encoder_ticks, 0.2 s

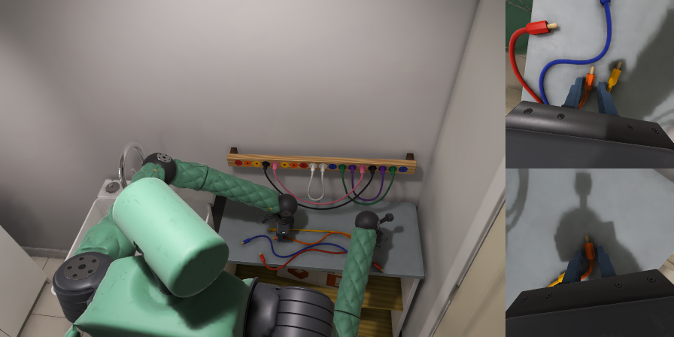R joints 8 7 9 95 -5 -85 32, 731 -444 28, 27 -23 -93, -66 -76 0, 28. L joints 74 11 -118 82 -104 69 0, 698 -55 27, -3 18 -98, 98 18 0, 28. Torso joints 923. Camera -262 -316 1534, 64 22 -73, 21 -97 -11
2135,2133,2149,3129,1993,1076,2409,28,2890,2175,709,2985,861,2828,2047,28,923

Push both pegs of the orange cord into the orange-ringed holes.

2133,2131,2148,3118,1992,1089,2411,28,2881,2170,707,2972,858,2824,2049,28,924
